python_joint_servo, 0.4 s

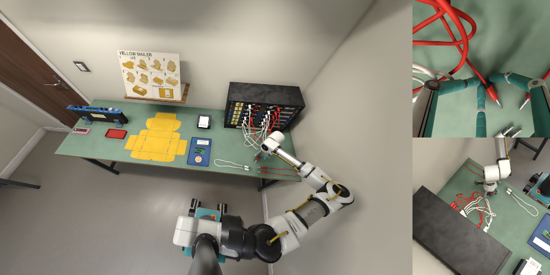R joints 88 61 -101 106 84 -74 -136, 565 -335 838, 3 4 -100, -100 -4 -3, 14, tips 0 -9 199, 19 11 200, -7 4 200. Torso joints 351. Base. Camera 76 1 1860, 50 9 -86, 16 -99 -1
arm.servo_j([1.540, 1.067, -1.767, 1.858, 1.466, -1.284, -2.377])
arm.gripper.move(0.014)
arm.move_thumb(0.000, -0.009, 0.199)
arm.move_index(0.019, 0.011, 0.200)
arm.move_middle(-0.007, 0.004, 0.200)
torso.move(0.351)
base.move(0.000, 0.000, 0.000)

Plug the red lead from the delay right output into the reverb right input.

arm.servo_j([1.540, 1.071, -1.767, 1.860, 1.466, -1.283, -2.379])
arm.gripper.move(0.000)
arm.move_thumb(0.000, 0.000, 0.200)
arm.move_index(0.011, 0.007, 0.200)
arm.move_middle(0.001, -0.001, 0.199)
